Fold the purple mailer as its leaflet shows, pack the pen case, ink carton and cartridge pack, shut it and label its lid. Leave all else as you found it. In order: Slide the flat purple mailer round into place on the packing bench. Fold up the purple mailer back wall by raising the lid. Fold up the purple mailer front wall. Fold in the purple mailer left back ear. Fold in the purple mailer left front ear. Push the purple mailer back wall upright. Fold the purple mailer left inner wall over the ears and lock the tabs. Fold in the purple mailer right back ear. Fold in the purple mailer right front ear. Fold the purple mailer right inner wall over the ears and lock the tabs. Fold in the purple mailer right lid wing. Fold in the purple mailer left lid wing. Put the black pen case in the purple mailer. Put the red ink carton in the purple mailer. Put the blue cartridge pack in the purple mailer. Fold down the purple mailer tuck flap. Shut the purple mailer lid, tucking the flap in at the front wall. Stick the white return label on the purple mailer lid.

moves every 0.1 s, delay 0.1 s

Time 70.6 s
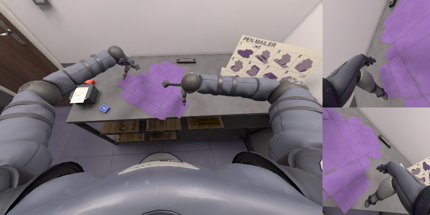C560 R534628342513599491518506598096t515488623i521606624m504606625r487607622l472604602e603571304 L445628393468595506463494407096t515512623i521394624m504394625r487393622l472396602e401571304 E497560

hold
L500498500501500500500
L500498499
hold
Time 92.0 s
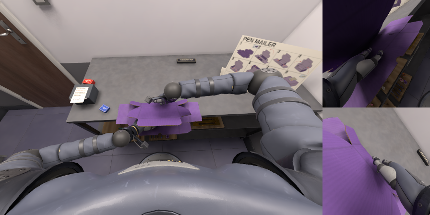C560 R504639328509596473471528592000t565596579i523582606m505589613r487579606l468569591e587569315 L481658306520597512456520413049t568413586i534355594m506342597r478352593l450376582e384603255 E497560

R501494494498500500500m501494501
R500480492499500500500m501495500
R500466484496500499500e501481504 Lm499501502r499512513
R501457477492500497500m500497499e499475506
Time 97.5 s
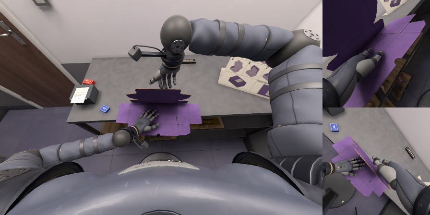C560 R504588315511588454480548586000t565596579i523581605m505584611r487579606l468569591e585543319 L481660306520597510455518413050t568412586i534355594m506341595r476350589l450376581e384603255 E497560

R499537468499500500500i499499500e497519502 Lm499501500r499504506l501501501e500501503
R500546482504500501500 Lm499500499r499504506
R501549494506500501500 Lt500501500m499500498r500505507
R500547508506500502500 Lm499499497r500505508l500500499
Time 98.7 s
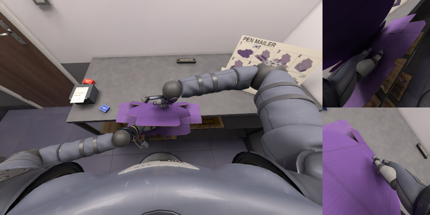C560 R504631319509594467478535591000t565596579i523580605m505583610r487579606l468569591e586564317 L481659306520597511456519412050t568413586i534355594m505341594r477351591l451376581e384603255 E497560

R501520511502501501500m500502502 Lm501502503l500499499
R501519505501500501500 Lm501502503r500508509l500500501
R501517501m500505504 Lm501500500
R501514498 Ll500501501
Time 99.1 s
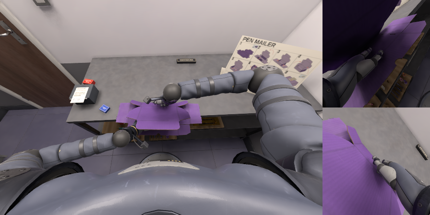C560 R504638325507595471478530593000t565596579i523580605m505579607r487579606l468569591e586567316 L481658306520597512456519412049t568413586i534355594m505342597r477352593l451376581e384603255 E497560

R501511498498500499500m500509506
Ri499502501m500511507 Lm501500500r500506507
Rm500512507
Rm500513508 Lr500506506
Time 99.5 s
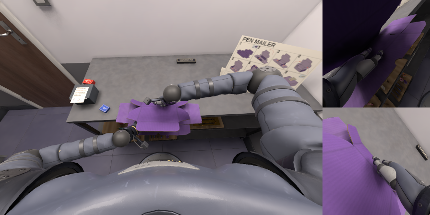C560 R504639325507596472478529593000t565596579i523579604m505578607r487579606l468569591e586568316 L481658306520597512456520412049t568413586i534355594m505342597r477352593l451376582e384603256 E497560

Ri500502501m500515508 Lm501501500r500506506
Rm500515508 Lm501501500r500505505
Rm500514508 Lm501502501r500504504
R501509497i501502501m500515508 Lm501501500r500504503
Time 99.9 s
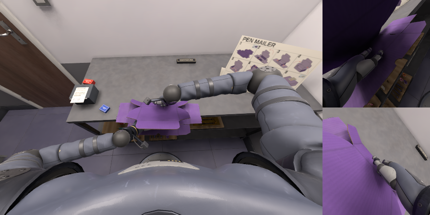C560 R504639325507596473478528593000t565596579i523581605m505581608r487579606l468569591e586568316 L481658306520597512456520412049t568413586i534355594m506343597r477352593l451376582e384603256 E497560

Ri501501501m500516508 Lm501501499r500503502
Lm501500498r500502501
Lm501500497r500501500
Lm501499496r500501499
Ri500499500m500516507 Lr499501499
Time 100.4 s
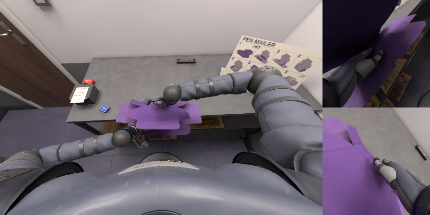C560 R504639325507596473478528593000t565596579i523582605m505581609r487579606l468569591e586568316 L480659306520597511456519412050t568413586i534355594m506342595r477351591l451376581e384603256 E497560

Lm500499498r499501500
Rm500517507 Lt499499500m500500502r499501500
Lm499501504r500501500
Ri500498500 Lr500501499l500501502
Lt501500501m499503504r500501499
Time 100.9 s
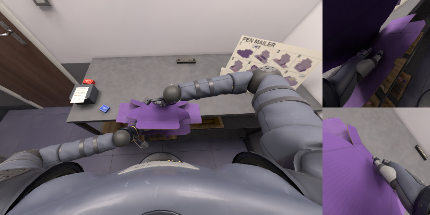C560 R504638325507596473478528594000t565596579i523582605m505582609r487579606l468569591e586568316 L480659306520597510456518412050t568412586i534354594m506341594r477350590l450376581e384603256 E497560

Lm499503505r500501499
Rm500517507 Lr500500498l501501502
Rm500518507 Lm499504505r500500498
Ri499498500 Lm499504506r500500498
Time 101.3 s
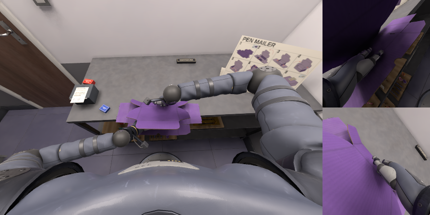C560 R504638325507596473478528594000t565596579i523581605m505582609r487579606l468569591e586568316 L481659306520597511456519412049t569412587i534355594m506341595r477350590l451376581e384603256 E497560

Lm499505506r500500497l500501501
Lm499505507
Lt498499499r500500498l501500500
Lt500501500m499506508r500501502l500499499
Ri501499500m501518507 Lt500501500r500500503
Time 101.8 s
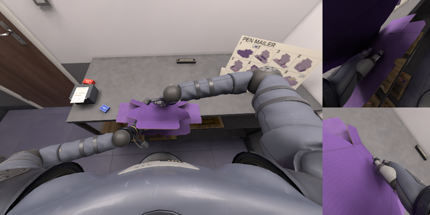C560 R504638325507596473478528594000t565596579i522580605m505582609r487579606l468569591e586568316 L480659306520597510456518412049t568412587i534355594m506341595r477350587l451376582e384603256 E497560

Lr500502505
Lm499507509l500501500
Lr501504506l500501501
Lm499508509l500502501
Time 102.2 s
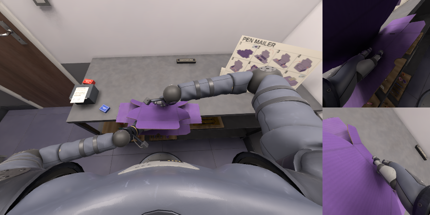C560 R504638325507596473478528594000t565596579i523580605m505582609r487579606l468569591e586568316 L481659306520597510456519412050t568412586i534355594m506341595r476349589l451375581e383603256 E497560

Lm499508510r501504506l500502502
Rm500519507 Lr501504506l500502502
Lr501505506l501502503
Ri499500500
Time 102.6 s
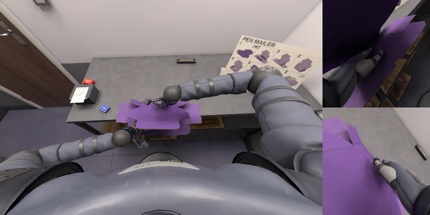C560 R504638325507596473478528594000t565596579i523580605m505582609r487579606l468569591e586568316 L481659306520597511456519412049t568412586i534355594m506342597r477351591l451377582e383603256 E497560

Lr501505506
Rm500519506 Lm498507509l500501502
Lr501505506
Ri501500500 Lr501505507
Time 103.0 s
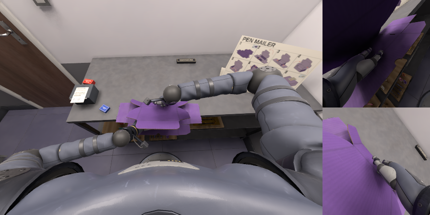C560 R504638325507596473478528594000t565596579i522580605m505583609r487579606l468569591e586568316 L481658306520597511456519413049t568412586i534355594m506343597r477351592l451378583e383603256 E497560

Ri501500500 Lm499507508l500499499
Lm499506507
Lm499505506
Lm499504504r501505506l500499499
Rm499518507 Lm499503504
Lm499503503
Lm499503503
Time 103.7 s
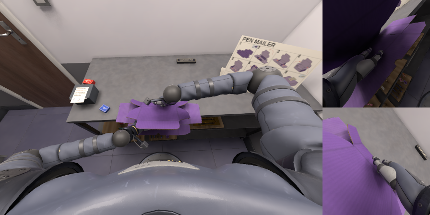C560 R504638325507596473478528594000t565596579i523580605m505583609r487579606l468569591e586568316 L481658307521597511456520413049t568412586i534355594m505344598r477352593l451376582e383603256 E497560

Rm500517507 Lm499502502
Ri500501501 Lm499502501
Lm499501500
Lm499500499
Lm500499498
Lm500499497
Lm500498496r501506508
Rm501517507 Lm499498496
Lm499498496
Lm499498495r500508510
Lm499498495
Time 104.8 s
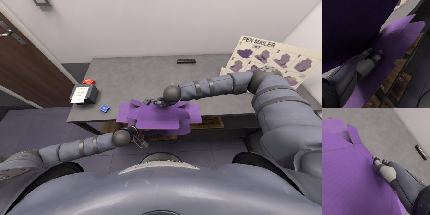C560 R504638325507596473478528594000t565596579i523580605m505583609r487579606l468569591e586568316 L480659306520597511456519412050t568412586i534355594m505341595r477350591l451376581e383603256 E497560

Rm501516507 Lm499497495r500509511
Lm500497494
hold
Rm500516507 Lm500502502r500510511
Lm500502503r500510512
Lm500502503
hold
Lm501501501r500510512
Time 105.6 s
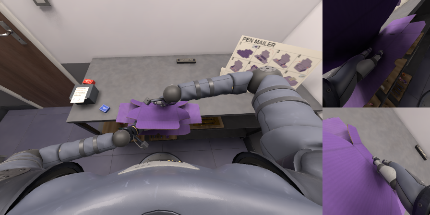C560 R504638325507596473478528594000t565596579i523580605m505583609r487579606l468569591e586568316 L481658306520597511456519412049t568412586i534355594m505342597r477351593l451376582e384603256 E497560

hold
Lm501501501
hold
Ri499501501
hold
Lm501501499r500510510
Lm501501499
Lm501500498
Ri501500500 Lm500500497
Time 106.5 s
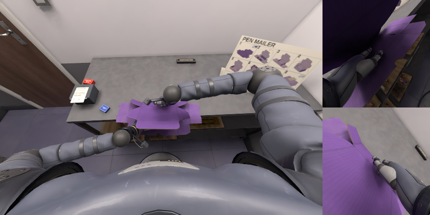C560 R504638325506596473478528594000t565596579i522581605m505583609r487579606l468569591e586568316 L481658307520597512456520413049t568412586i534355594m506343598r477352593l451376582e383603256 E497560

Lm500499496r500510511
hold
Rm500516507 Lm500501500r500511512
Lm500502505r500511513
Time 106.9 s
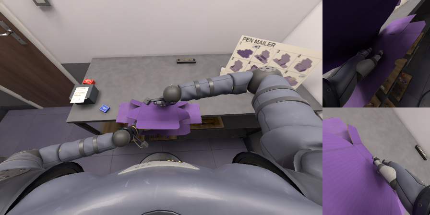C560 R504638325507596473478528594000t565596579i523581605m505582609r487579606l468569591e586568316 L481659306520597511455519413049t568412586i534355594m506342594r477352592l451376582e383603256 E497560

Lm500502505
Lm500501503
hold
hold
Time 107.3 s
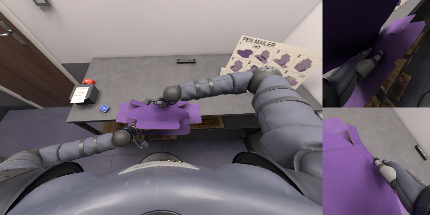C560 R504638325507596473478528594000t565596579i523581605m505582609r487579606l468569591e586568316 L481658306520597511455519413049t568412586i534355594m506342597r477352593l451376582e383603256 E497560

Ri500499500
Lr500511513
Lm500501502
hold
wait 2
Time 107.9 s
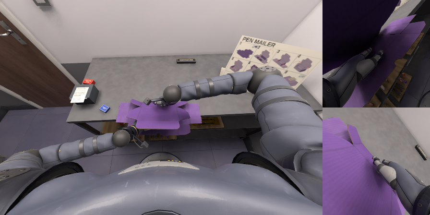C560 R504638325507596473478528594000t565596579i523580605m505582609r487579606l468569591e586568316 L481658306520597512456520413049t568412586i534355594m506343597r477352594l451376582e383603256 E497560

hold
Lr500510511
hold
Lr500510510
hold
Lr501511511
hold
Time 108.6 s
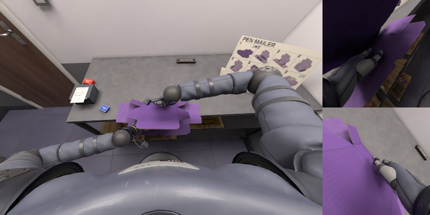C560 R504638325507596473478528594000t565596579i523580605m505582609r487579606l468569591e586568316 L481658306520597511455519413049t568412586i534355594m506342597r477352593l451376582e383603256 E497560

Lr501511512
Lm499502502
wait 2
Lr501512514
hold
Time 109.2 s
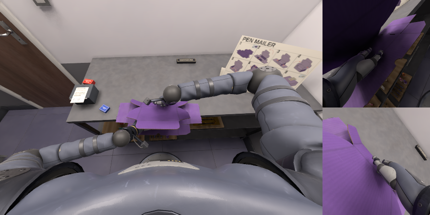C560 R504638325507596473478528594000t565596579i523580605m505582609r487579606l468569591e586568316 L481658306520597511455519413049t568412586i534355594m506343597r477352593l451376582e383603256 E497560

Lr501511513
Lm500502503
hold
hold
Lr500511513
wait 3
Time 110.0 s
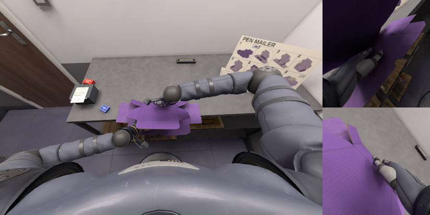C560 R504638325507596473478528594000t565596579i523580605m505582609r487579606l468569591e586568316 L481658307520597512456520413049t568412586i534355594m506343598r477353594l451376582e383603256 E497560

Lr500511511
Lr500510511
hold
hold
R501498497498500500500
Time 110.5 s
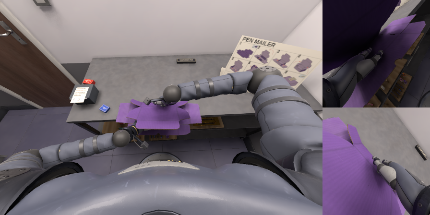C560 R504638325507596473478528594000t565596579i523580605m505582609r487579606l468569591e586568316 L481658306520597512455520413049t568412586i534355594m506343597r477352593l451376582e384603256 E497560

R501485494
R500471486495500499500
R499460478491500498500m500506501e497476506
R498453475490500497500m500494498e496474507
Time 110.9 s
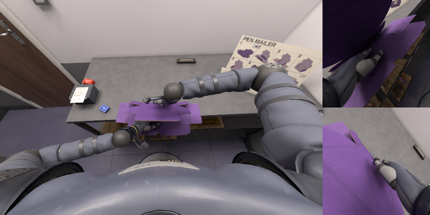C560 R504629319507595470479531593000t565596579i523580605m505598616r487579606l468569591e587565316 L481658306520597512455520413049t568412586i534355594m506343597r477352593l451376582e383603255 E497560

R499451478491499497500i500501500m500488496e496474506 Lm499502503r500511511
R500449485493499498500m500489496e496474504
R500448492495500499500m500493498e499470503
R499451500m500497499e499473502
